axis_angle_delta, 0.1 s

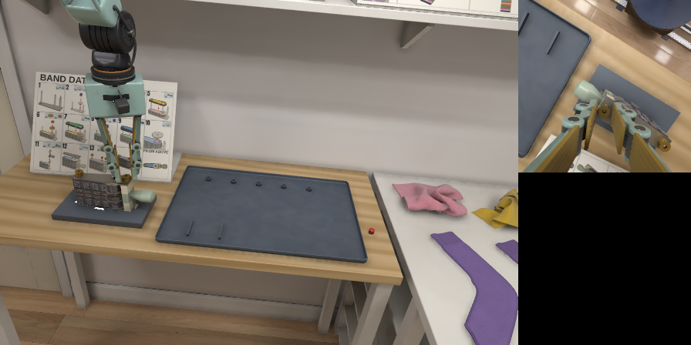R 697 -49 129, 1 0 -100, -39 92 0, 26. Base. Camera -104 -395 644, 86 1 -52, 6 -100 8

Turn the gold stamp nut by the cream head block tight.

position: 0.0 0.0 0.0; rotation: -0.02 0.00 -1.00 0.4; gripper: 1.1
